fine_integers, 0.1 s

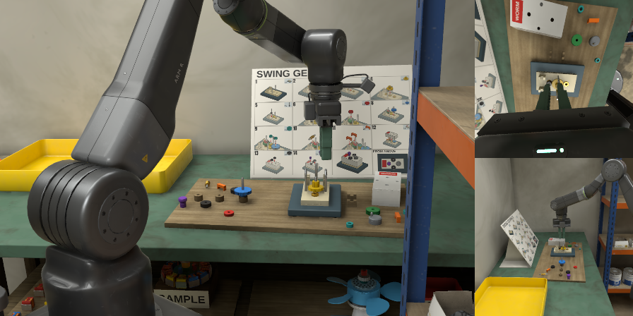R 651 -16 127, 0 -1 -100, -78 -62 0, 13. Base. Camera -322 -582 467, 73 61 -30, 63 -77 -4
65134,-1571,12681,28247,-13631,38,1334,0,0,0

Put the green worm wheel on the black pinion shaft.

65114,-4011,11176,29243,-11349,-57,1334,-6,10,0
